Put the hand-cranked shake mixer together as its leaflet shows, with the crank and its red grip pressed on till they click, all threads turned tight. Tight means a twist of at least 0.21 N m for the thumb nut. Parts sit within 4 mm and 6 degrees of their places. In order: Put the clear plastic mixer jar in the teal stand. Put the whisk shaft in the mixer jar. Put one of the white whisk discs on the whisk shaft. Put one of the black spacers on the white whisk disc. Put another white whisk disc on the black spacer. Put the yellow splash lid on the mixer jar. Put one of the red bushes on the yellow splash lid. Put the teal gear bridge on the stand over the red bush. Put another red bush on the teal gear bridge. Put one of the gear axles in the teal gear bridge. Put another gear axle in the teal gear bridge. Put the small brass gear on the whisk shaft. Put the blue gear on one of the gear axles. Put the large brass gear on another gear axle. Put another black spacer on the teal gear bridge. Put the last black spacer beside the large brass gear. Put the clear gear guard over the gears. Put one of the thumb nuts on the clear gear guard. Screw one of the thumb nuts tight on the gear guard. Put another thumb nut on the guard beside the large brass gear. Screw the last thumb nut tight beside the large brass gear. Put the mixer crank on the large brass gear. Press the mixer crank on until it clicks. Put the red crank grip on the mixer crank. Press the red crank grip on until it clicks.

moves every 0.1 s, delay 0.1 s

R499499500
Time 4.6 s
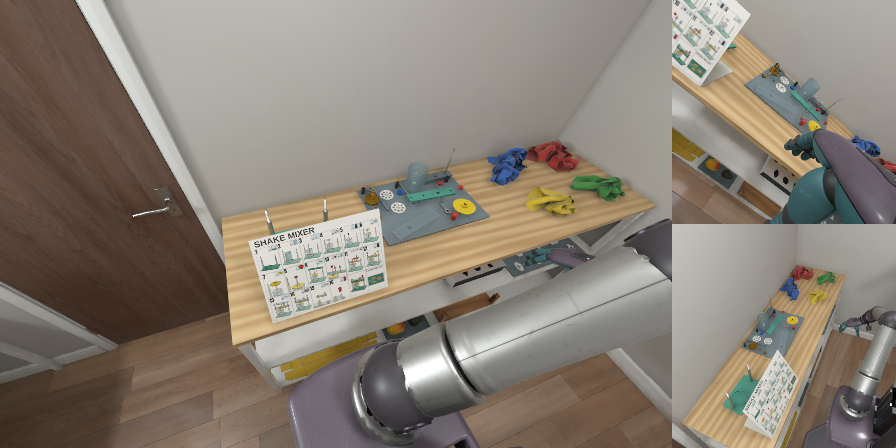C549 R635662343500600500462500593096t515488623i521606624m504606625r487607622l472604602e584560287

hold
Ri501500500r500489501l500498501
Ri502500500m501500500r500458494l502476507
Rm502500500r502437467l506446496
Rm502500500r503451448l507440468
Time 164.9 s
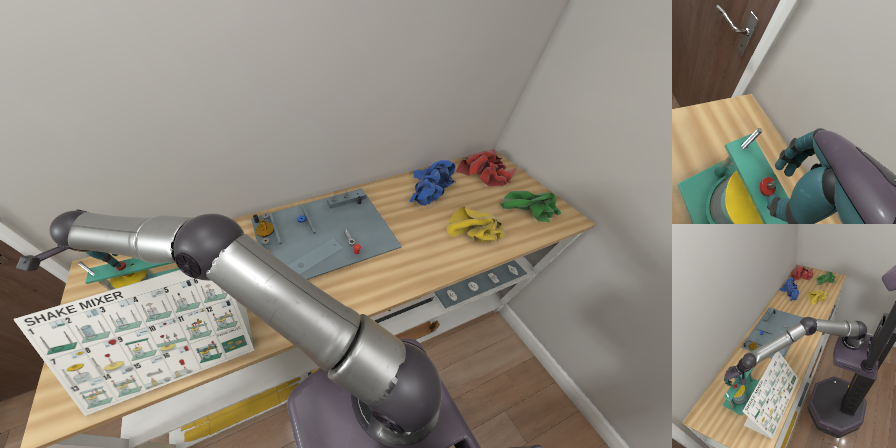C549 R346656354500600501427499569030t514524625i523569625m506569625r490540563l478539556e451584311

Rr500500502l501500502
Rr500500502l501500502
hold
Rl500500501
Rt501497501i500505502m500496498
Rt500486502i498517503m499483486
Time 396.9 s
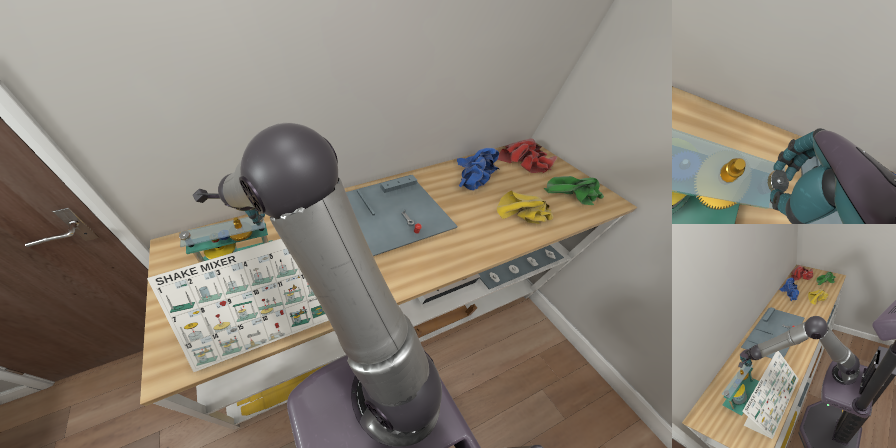C549 R438653389500600499511501599017t514531624i525565625m505562624r490541557l479541552e482548306

R500497500502553499500t506525490r499501499
R500498500501552499500
R500498501501546499500
R501498501500532500500t507526490r500502499l500500499
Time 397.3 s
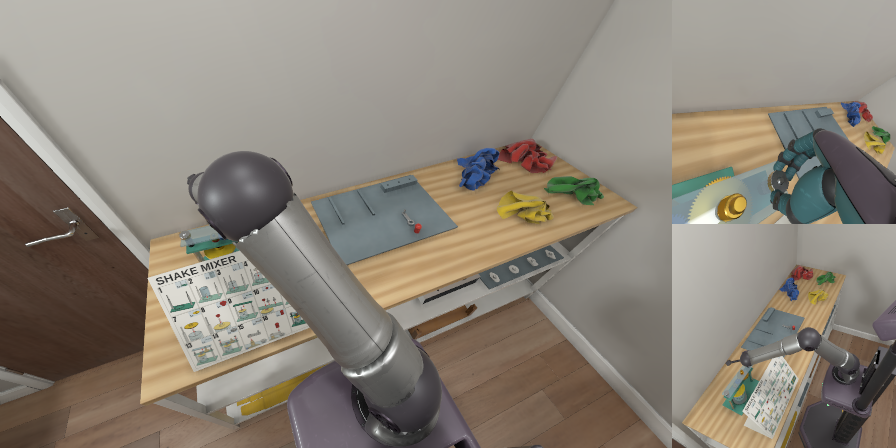C549 R438653389500600500562499579017t513531624i524565625m506563624r490542557l478542552e471555306

hold
hold
hold
hold
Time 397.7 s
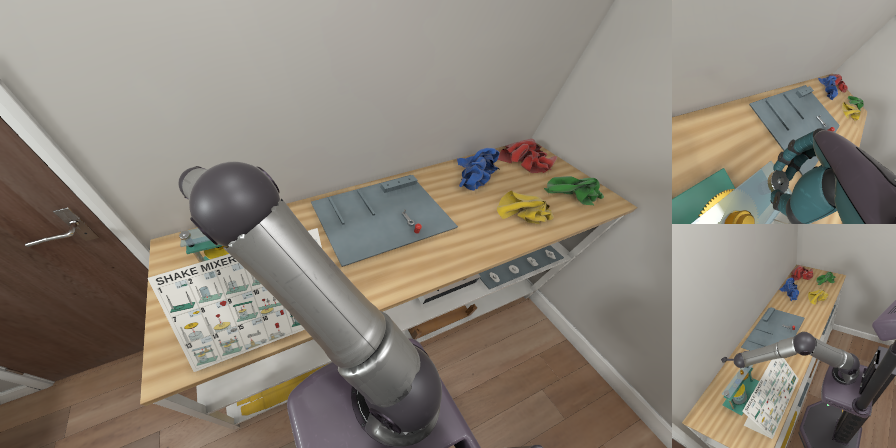C549 R438653389500600500573500569017t513531624i524564625m506563625r490543556l478542551e468558307

hold
R501498501501494500500t505516495i498492498m500494498
R501498501501489500500t501503500i500499500m500499500
R501497500501484500500t500498500i500502500m500502500
R501498500500479500500t500497500i500504500m500504500
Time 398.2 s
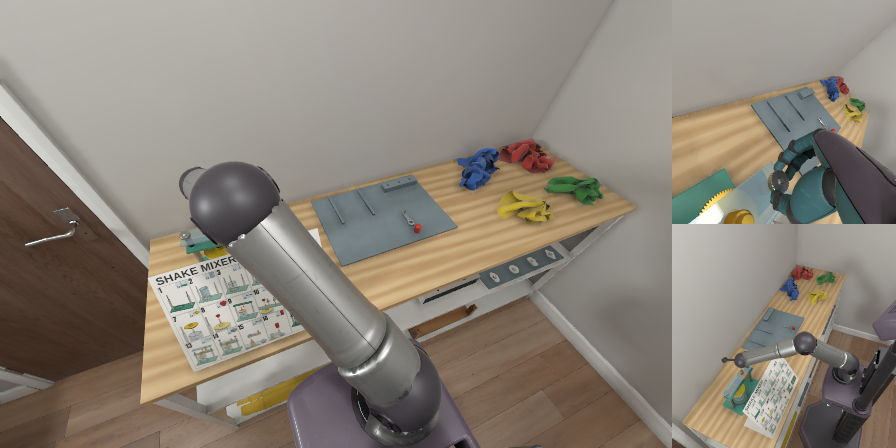C549 R438653389500600501568499573020t513529624i524565626m505563625r490543556l478542551e470557306

R501498500500466499500t500493500i500507500m500507500r500499501l500499501
R502499499500452499500t501493500i500505500m500508500r500499502
R503498498500441500500t502496500i500502500m501504500r500498506l501498505
R503498498500437500500i499500500r500499504l501499504
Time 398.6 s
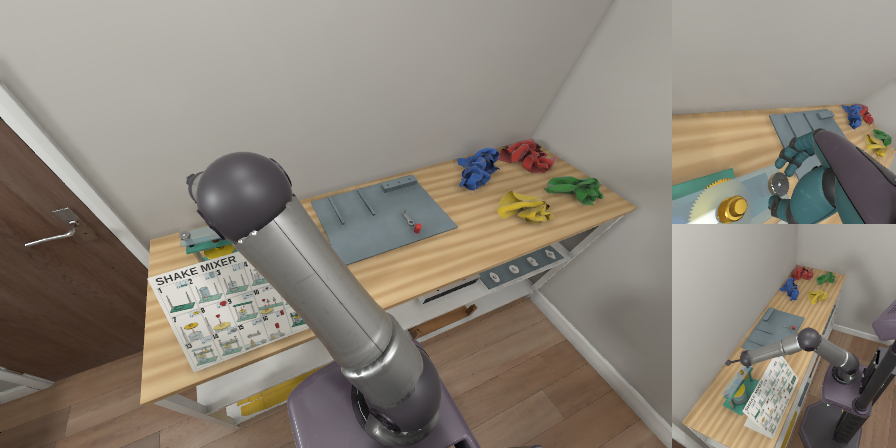C549 R438653390501600500536499593034t514522624i524572626m505571625r490542557l478541552e477550304

R502497499500439500500r500499506
R502498499500444500500r500499505l501499504
R501498500500448501500t500505500i500494500m500496500l501499504
R502498500501450501500e566501543
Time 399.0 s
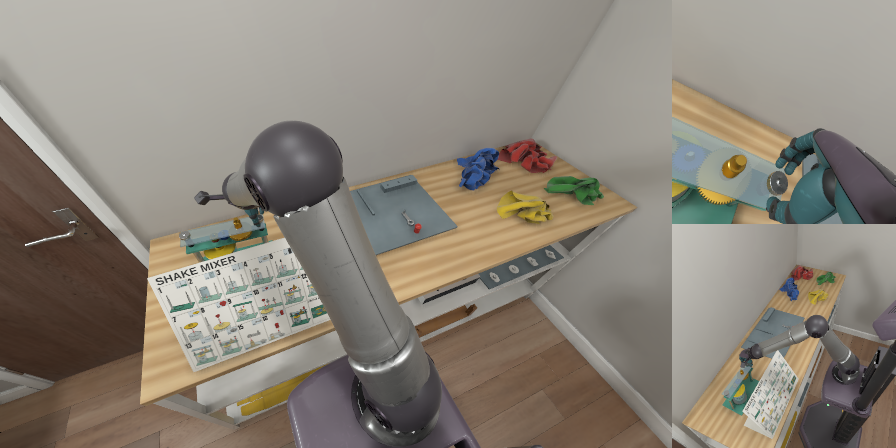C549 R438653389502600500472501596034t515522624i524571626m506571625r490540565l479539558e493545311

R502498500501451501500t500505500i500494500m500496500r500500501e572510549
R502497500501458502500t500504500i500494500m500496500e565515544
R502497501501472502500t500504500i500499499m500496500
Rt500504500i500499499m500496500
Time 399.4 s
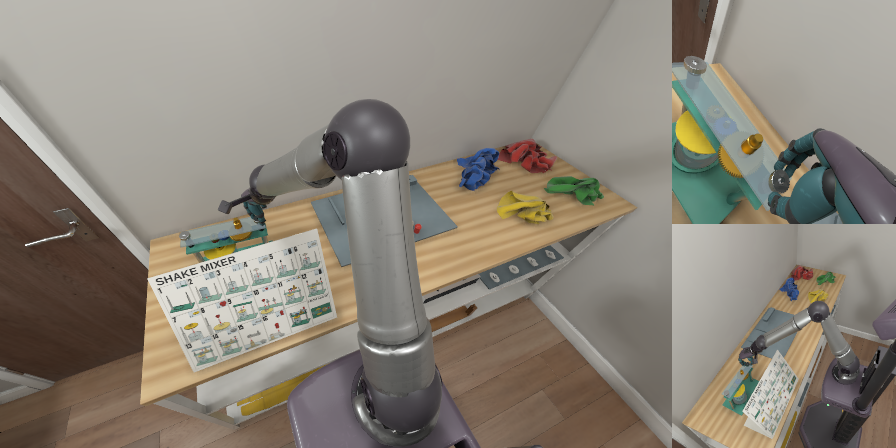C549 R438653389502600501430501571022t515528624i524566626m506566625r490540566l479539559e512548324

Rt500499500m500495500
R501499498499505501500t500503499i499497499m500499499
R500500498499520500500t501514496i499492498m500495497r500500498l500501499e468490479
R500499498499534500500t502520493i499490497m499492496r500500497l500500497e446486463
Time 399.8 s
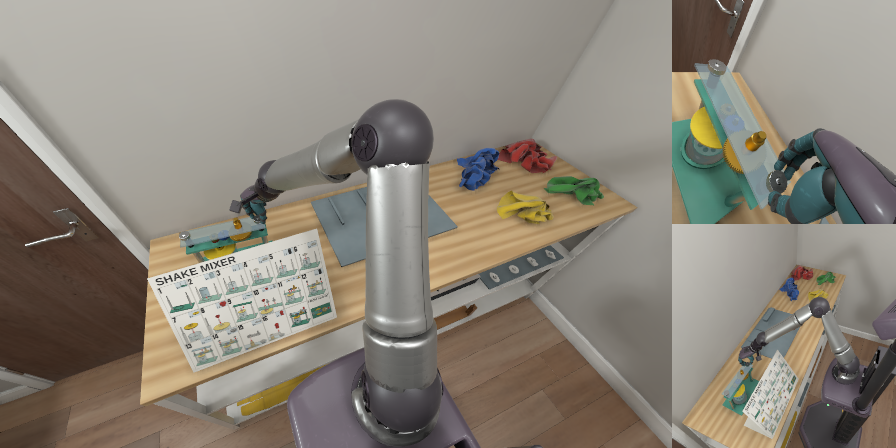C549 R438653389500600501426500568021t515529624i524566625m506564625r490540566l479539559e511548324

R500498499500543500500t503521493i498489497m499490496r500500497e435488455
R500497499501548501500t505523492i498487497m499489496r500500497l501500497e433494454
R500497500502550501500t506524491i498487496m500488495r500500497
R500497500502551500500t507524491r500500497l501501498
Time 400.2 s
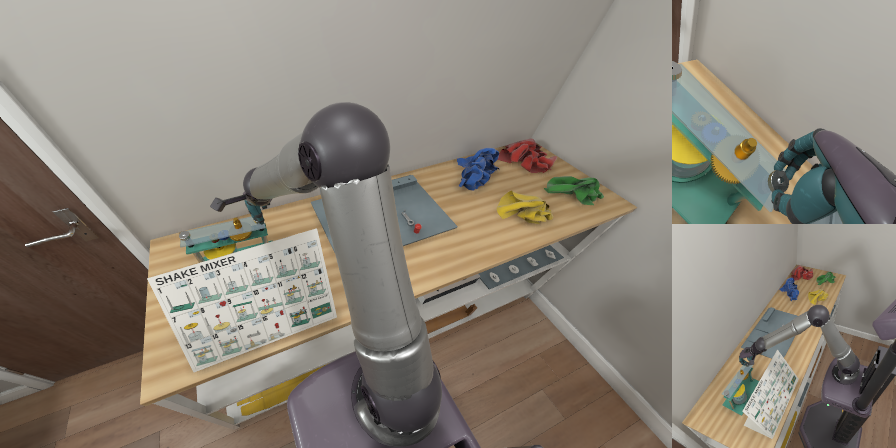C549 R438653389500600499462501593017t511532623i524564625m506564625r490540562l479539556e492545311

R500497500502552500500t509524491m500487495r500500497l500501498
R500498499502553499500l500500498
R500498499502553499500t511525491r500501497l500500498
R501498499501553499500
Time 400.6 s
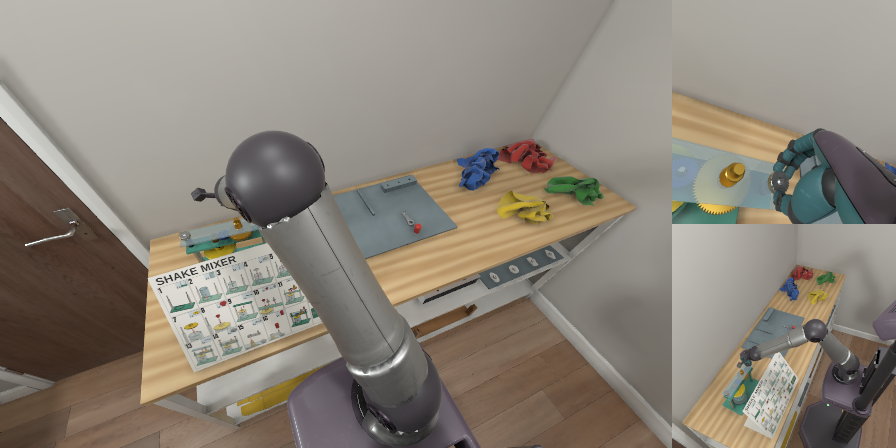C549 R438653389500600500517500599017t508532623i525563625m507564625r490540559l479540553e477550304

R501498500501552500500t515525491m498486494l500501499
R501498500500548500500t516525491i497490497r499501499l500501499
R500498500500534500500t518525490l500501499
hold
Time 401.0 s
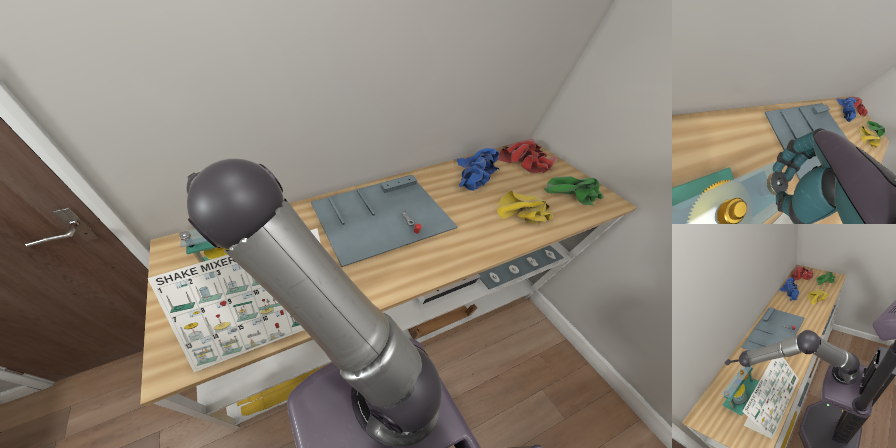C549 R438653389501600500565499576014t506532623i525563625m506560624r490541557l478541551e468557305

R498498501t519525490i497487495m500494497r500501499l500501499
hold
Rt520524490m500494497r500501499
hold
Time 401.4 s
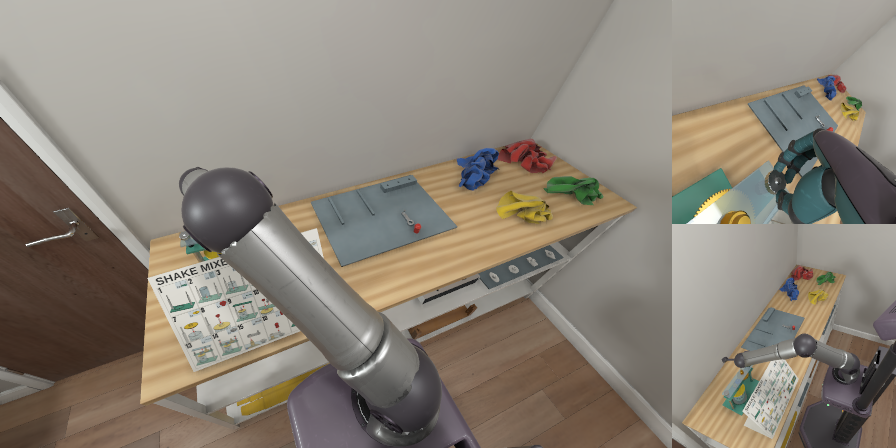C549 R438653389501600500572499569012t507534622i524564625m506559623r490542556l478542550e466559306

R498498502501499501500t514516495i498491497m500496498
R498498502501494501500t503504500i500498500m500499500
R498498502501488501500t500498500i500501500m500501500
R498498502500484501500t501497500i500503500m500503500
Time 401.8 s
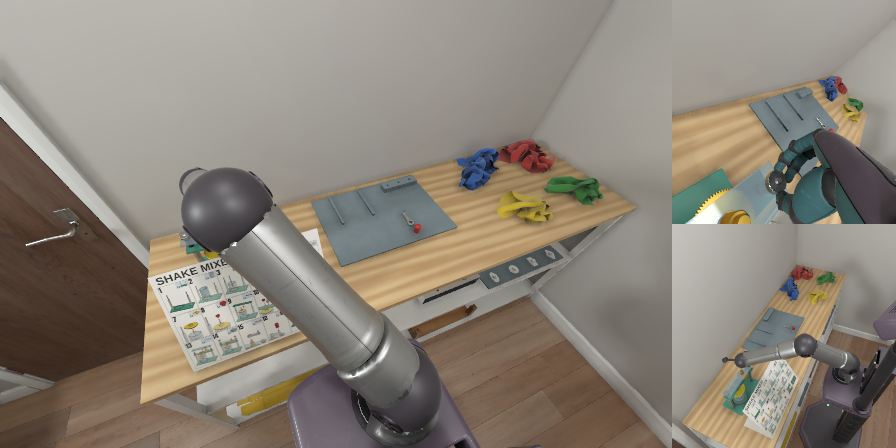C549 R438653389501600500569499572015t506532623i524565625m506560624r490543556l478542550e467558305

R499498501500478500500t502493500i500507500m500507500r500499501l500499501e515486497
R500498500500468500500t507491501i500508500m500510501r500499504l501498503
R501498499500458500500t509491501i500504500m501510501l501498505
R502498498500451500500t506496501m501506501r500499506
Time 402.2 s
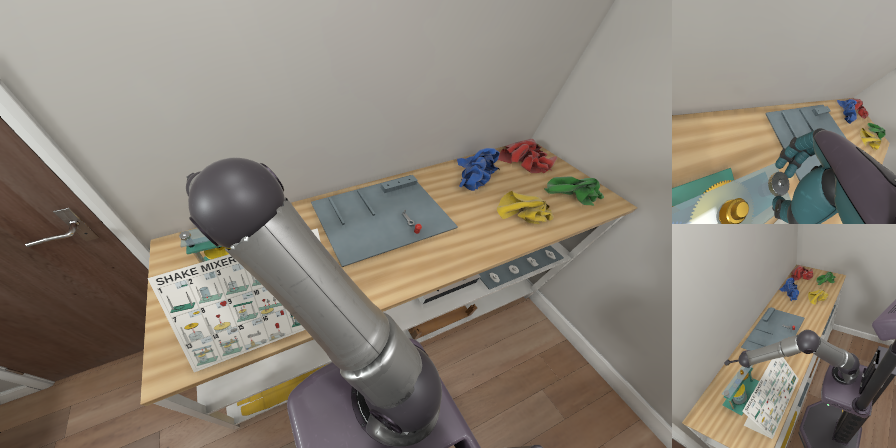C549 R438653389501600500544499590034t512522624i524572625m506571624r490541559l479540554e473553304

R502498498500447500500t503505501i500496500m501497501r500499507l500499506
R502499499500446500500t501506500i500496500m500496500
R502499499500450501500t501505500i500496500m500495500
R502499499501465501500t500504500i500496500m500495500
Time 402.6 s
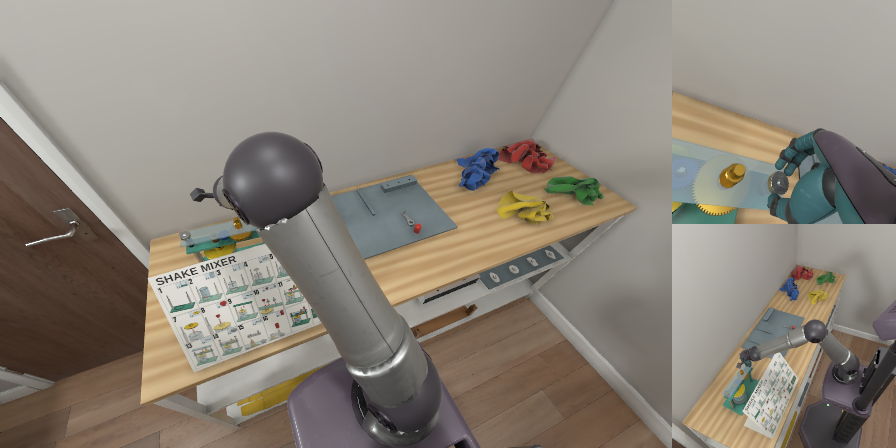C549 R438653389501600500489500599027t515526624i524568625m506568625r490540566l478539559e485546306

Ri500496500
Rt500501500i500496500m500495500
R501499499500502501500t500502500i500499500m500499500
R501499499500516500500t501512497i499495499m499495498r500500498l501500499
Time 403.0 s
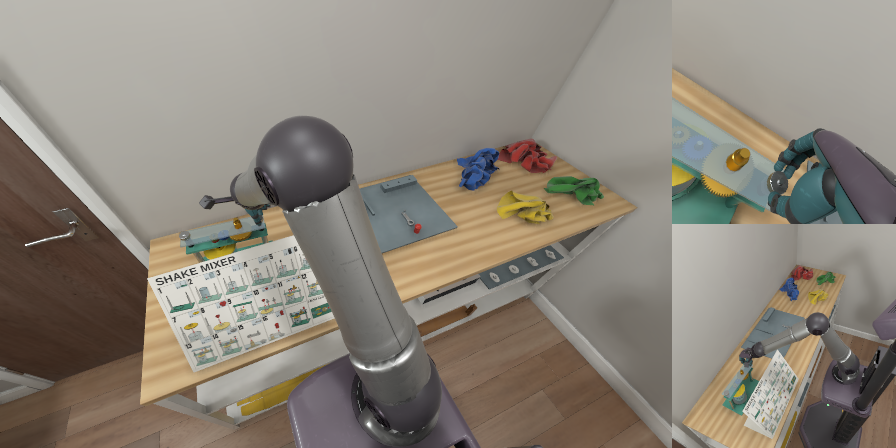C549 R438653389500600501473499596023t515527625i524566626m507565626r490540566l478539559e489545308

R501499499500531500500t502522493i498491497m499490496r500500497l501500497
R500499499500542500500t503526490i498487496m499488494r500500497e463513485
R501499499500548500500m500489495r500500497l501500497
R501498500501551500500t506525491i498486496m500488495r500500497
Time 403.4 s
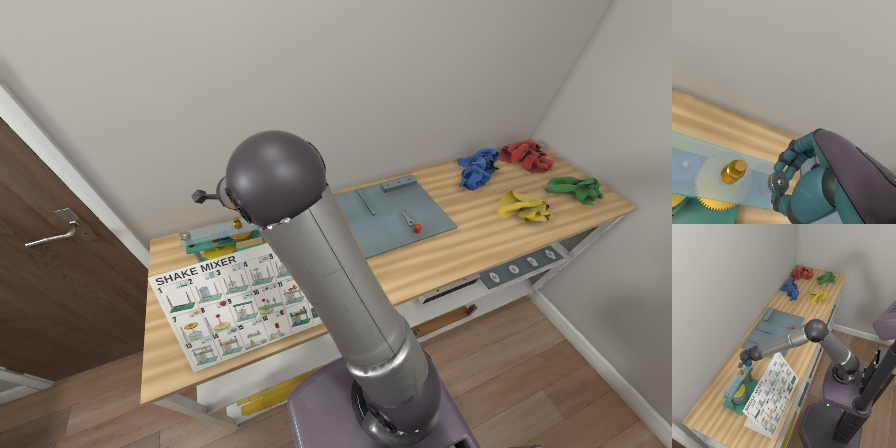C549 R438653389500600500510500599017t511531623i524564625m506564625r490540562l479539556e480548304

R501498500501552500500t509525491m500487495r500500497l501501498
R501498500501552500500t511525491i498488496r500500497l500500498
R502499499500547500500t515525491l500500498
R501499499500533500500t517525491i497490496r500501497l500500498
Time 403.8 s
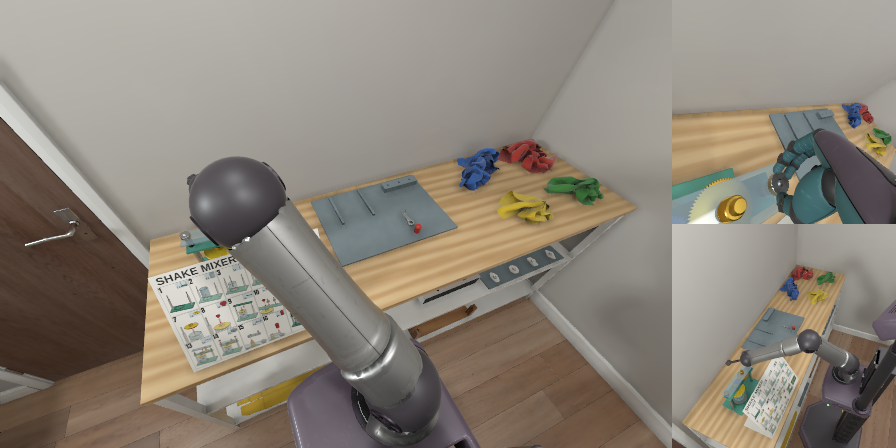C549 R438653389500600501561499579014t505532623i525562625m506562625r490540559l479539553e469556304

Rt519525491l500501498
Rt520524491i497488496m499492497
R498498501
Rt520523491i498486495r500501499l500501499
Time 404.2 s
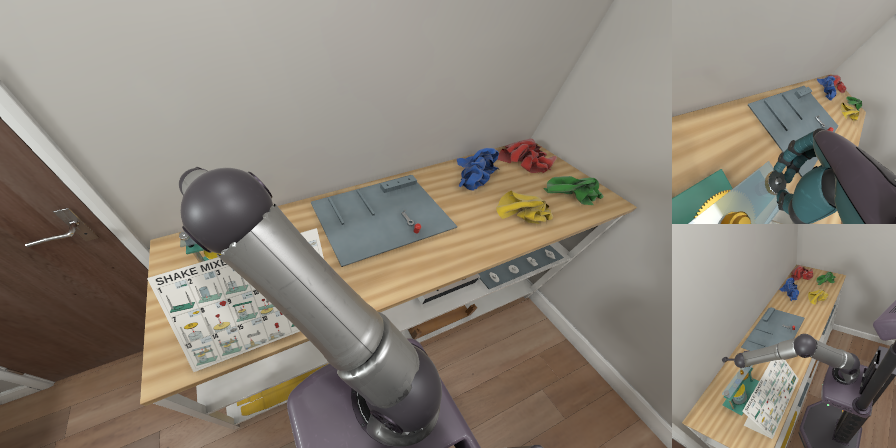C549 R438653389501600501573499569012t507534622i524563625m506559624r490541557l479540552e466559306

hold
R498498502500498501500t514515495i498491497m500496498
R498498502500493501500t503504499i499498499m500499499r500499500l500499501
R498498502500487501500t500498500i499502500m500502500r500499501
R498498502500483501500t500497500i500503500m500504500
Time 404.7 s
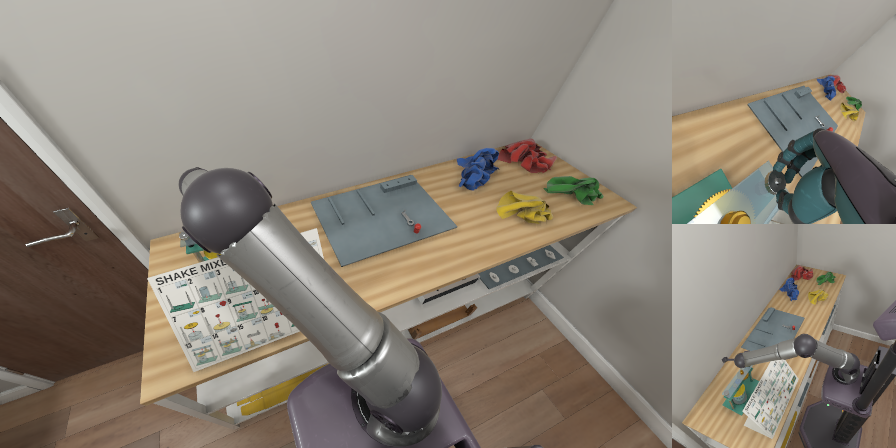C549 R438653389501600500571499571014t506533622i524564625m505560624r490541557l478540551e467558305

R499498501500478500500t502493500i500506500m500507500r500500501
R500498500500468500500t507490501i500508500m501510501r500500503l501500502
R501498499500457500500t510490502i500504500m501510501r500499504l501499505
R502498498500450500500t507495501m501505501l500499504
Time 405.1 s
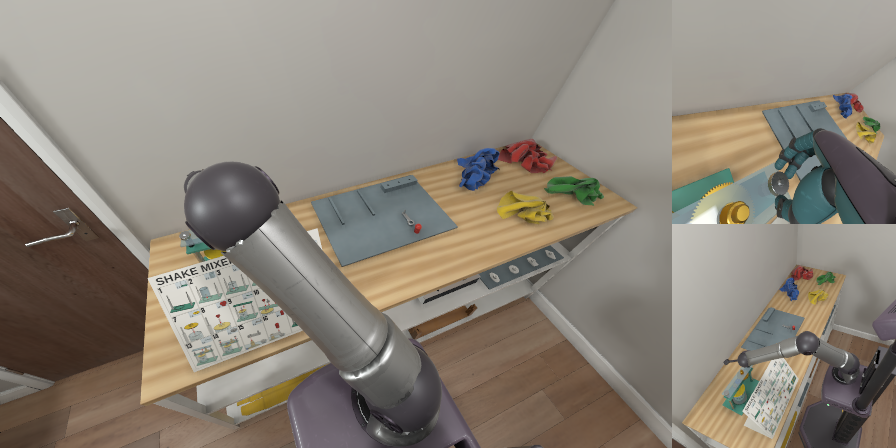C549 R438653389501600500550499587031t510524623i524572625m506569625r491541559l479540553e472553303

R503498498500447500500t504505501i500496500m500497501r499500506l500500505
R502499498500446500500t501506500l500500504
R502499499500450501500i499496500m500495500
R502499499501465501500t500504500i500496500m500494499r500500501
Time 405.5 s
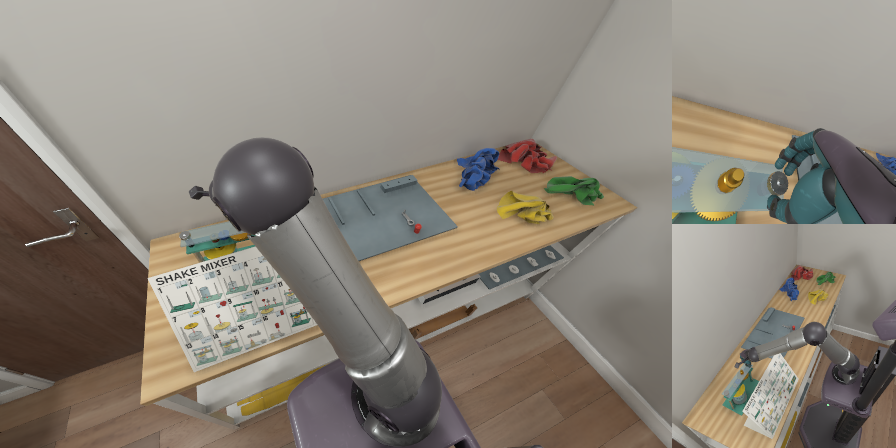C549 R438653389501600500495500600028t515526624i524569625m506569626r490540565l478539559e484546306

Ri500496500m500494499
R501499499501492501500t500503500i500496500m500495500
R501499499500501501500t500501500i499499500m500499500
R501499499500516500500t501512497i499495499m500495498r500500498l501500498e486504493
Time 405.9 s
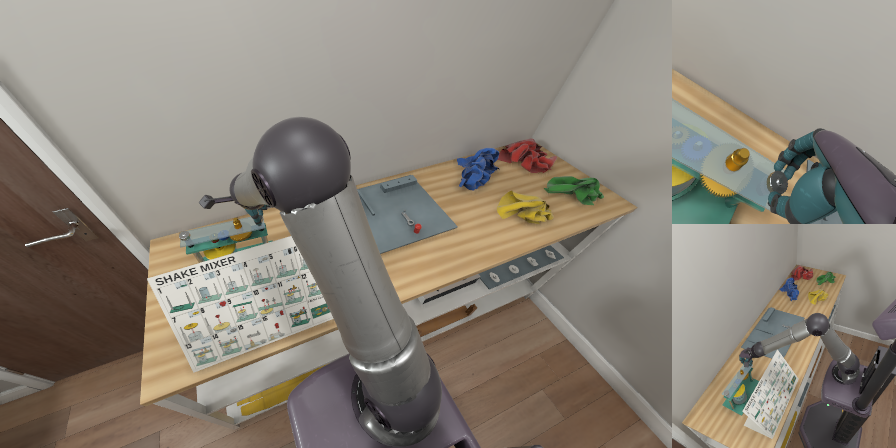C549 R438653389500600501473499596022t515528625i524566626m506564626r490540566l478539560e489545308

R501499499500531500500t502522493i498490497m500491496r500500497
R500499499500542500500t503526490i498487495m499488494r500500497l501500497
R500499499501548500500t504524491r500500497
R500498499501551500500t506525491i498486496m499487495r500500497l501500497
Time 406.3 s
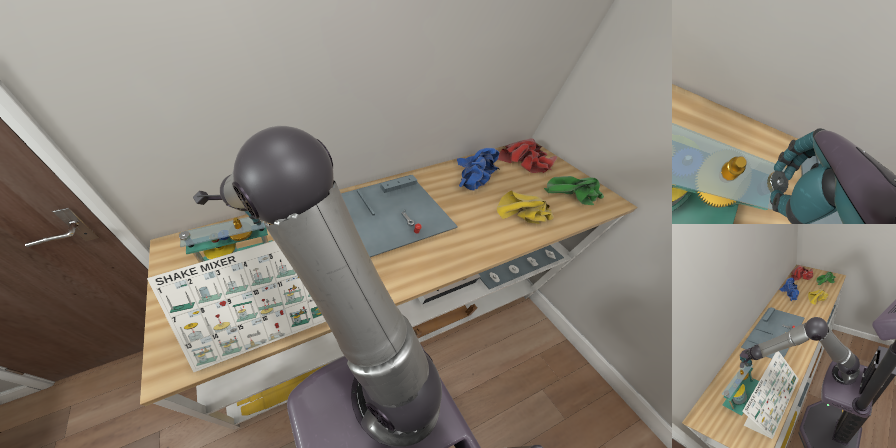C549 R438653389500600500504500600018t511531623i524564625m506563625r490540563l479539557e480548304

R501498499501552500500t509524491r500500497
R501498499500552500500t512524492i498489497r500500497l500501498
R501499499500547500500t515525491m500486494r500501497l500500498
R500499499500533500500
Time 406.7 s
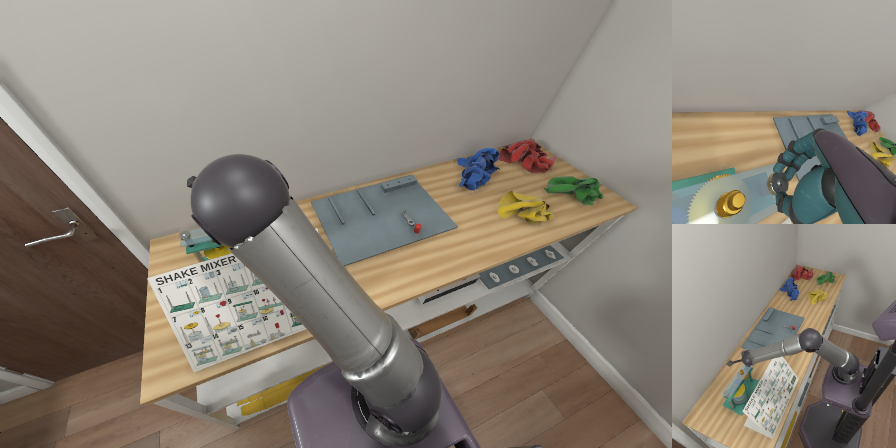C549 R438653389500600501556499583014t506532623i525563625m505561625r490540559l479540554e469556304

Rt517524491i497488496m500489495r500501498l500501498
hold
Rt518523491i497486495m499492496r500501499
hold
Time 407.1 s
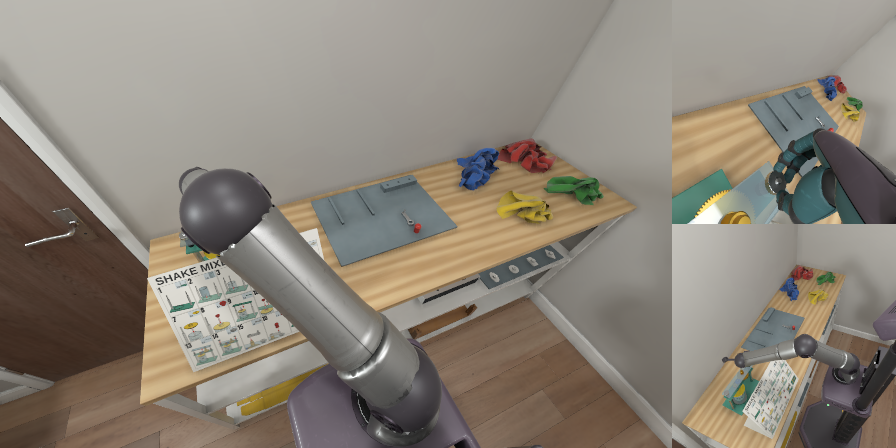C549 R438653389501600501573499569012t507534622i524563625m506559624r490541557l478540552e466559305

Rt519523492r500501499l500501499
R498498502t513515496i499490497m500495498
R498497502t503504500i500498500m500499500l500500501
R498496502t500499500i500501500m500502500r500499501l500499501
Rt500497500i500504500m500504500
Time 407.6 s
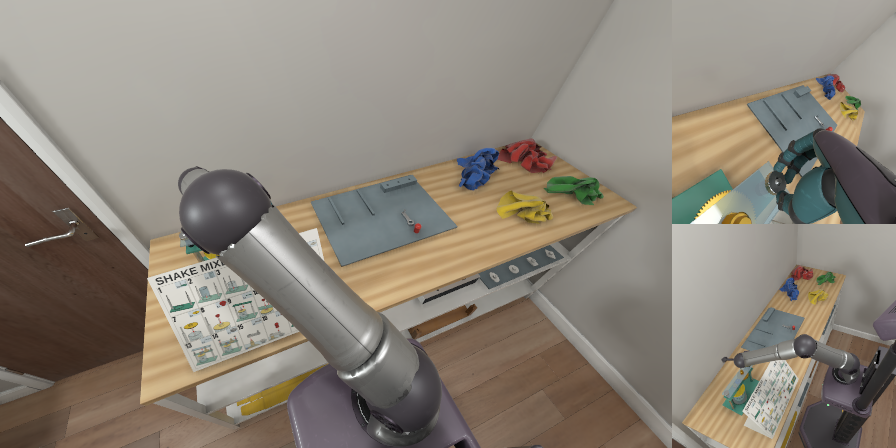C549 R438653389501600500573499568015t505533623i524565626m505560624r490542556l478541552e466559305

R500492501t502500499i500500499m500500499
R504483502t502499500i500501500m500500499
R514478505500501500500t502499500m500500499
R533484511500502500500t502498500m501502500r500500501l501500501
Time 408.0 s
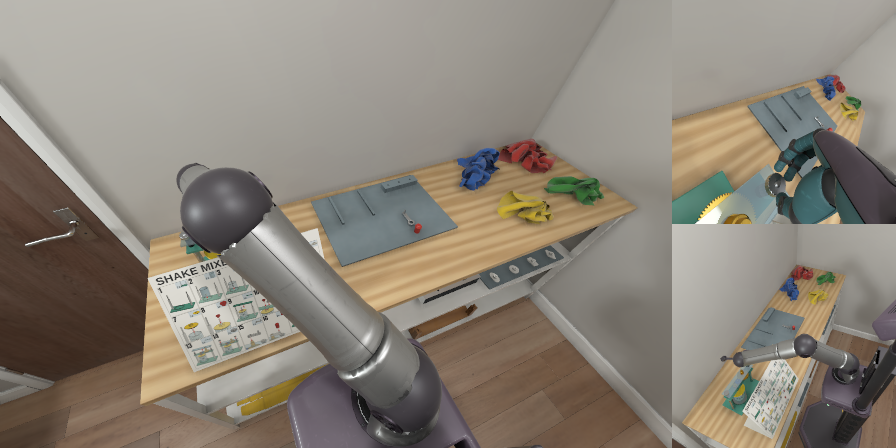C549 R439649390501600501573499568019t506530623i524566625m505562623r490541557l478540552e468557305

R551495517500504500500t505497501m501503501r500499504l500500503
R563506521500505500500t506498502m501503502l500499503
R568512523500505500500t505498502r500500506
R569516523500505500500t504499501m500502501l501500502e518496519
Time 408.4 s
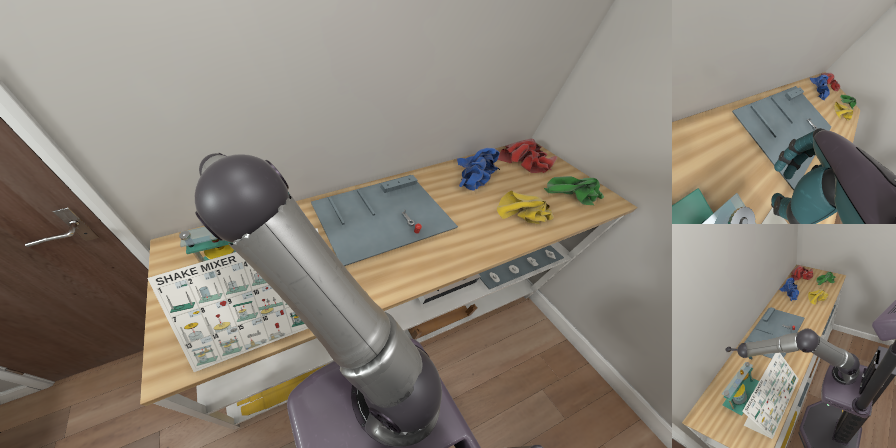C549 R455649396501600500576499565024t512527624i524567625m506566625r490540562l478540555e473554307

R569517523500505500500l501500502
R569518523500505500500r500500502
R569519523500505500500l500500502
R568520523500505500500
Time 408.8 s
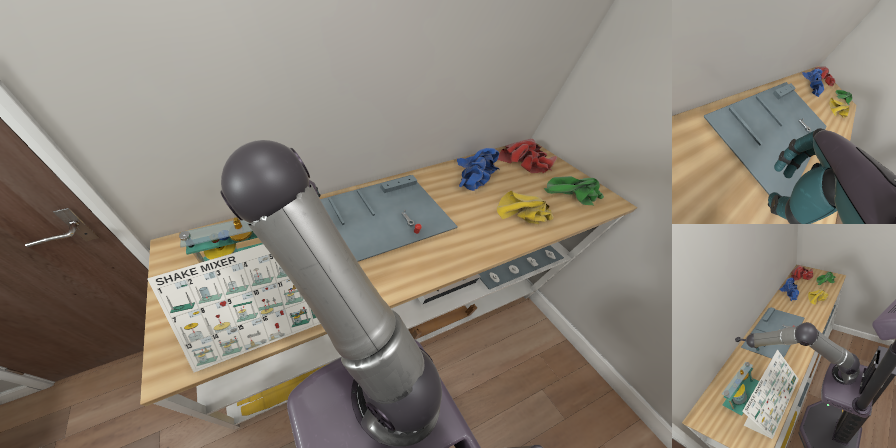C549 R476655404501600500579499561025t515527625i524567625m506567625r491540565l479540557e478555314

R568520523500506500500l500500502
R568521523500506500500
R568521523501506500500
R568521523501505500500
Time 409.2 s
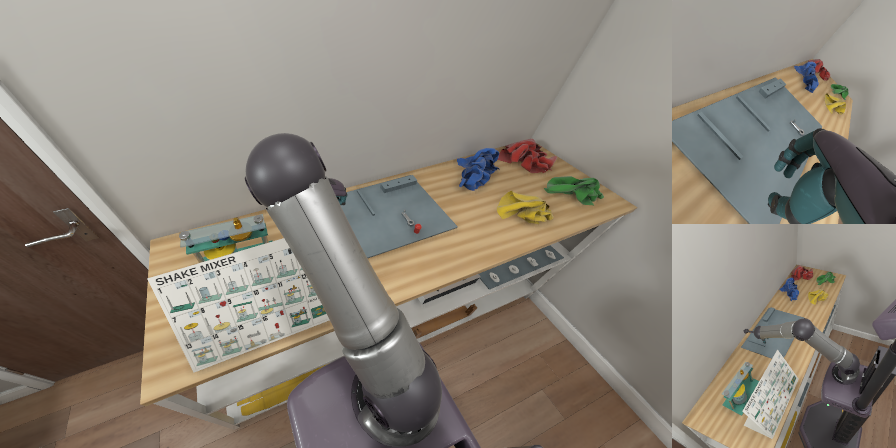C549 R497662411501600500583499556025t515527625i524567625m506567625r490540566l478540559e482558322

R568521523501505500500
R568522523500505500500
R567523523500505500500
R567523522500505500500e531522534
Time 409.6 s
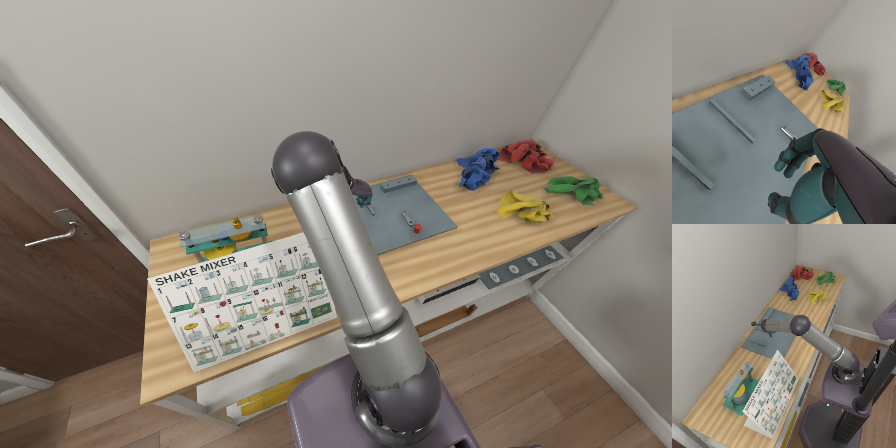C549 R518669419501600500586499551025t515527625i524567625m506567625r490540566l478540559e489563332

R567523522501505500500
R567523522501506500500
R567524523501505500500
R566526522500505500500
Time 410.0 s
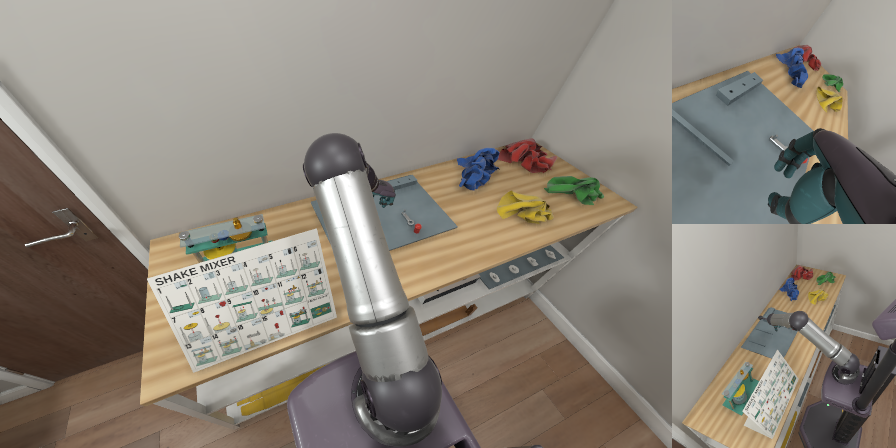C549 R539677426501600500589499546025t515527625i524567625m506567625r490540566l478540559e499571343

R565527522500505500500
R564528521501505500500
R560527520501505500500
R550526516501504500500
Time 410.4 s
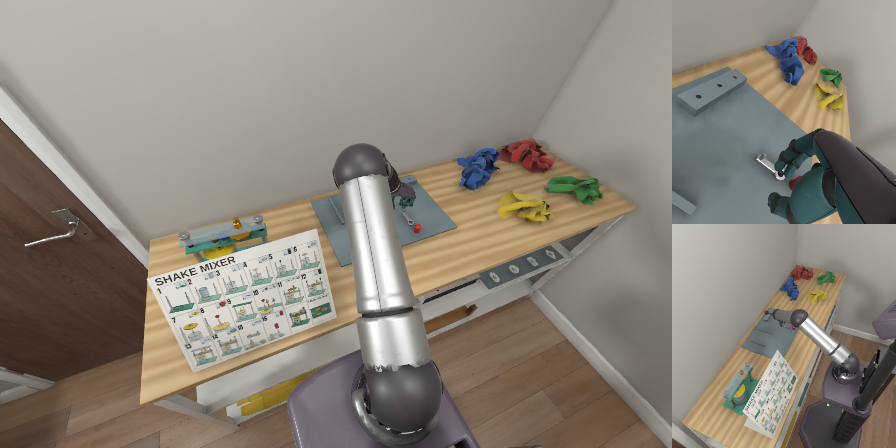C549 R559685434501600499591499541025t515527625i524567625m506567625r490540566l478540559e511582351

R536522512501504500500
R521514506
R510507502
hold
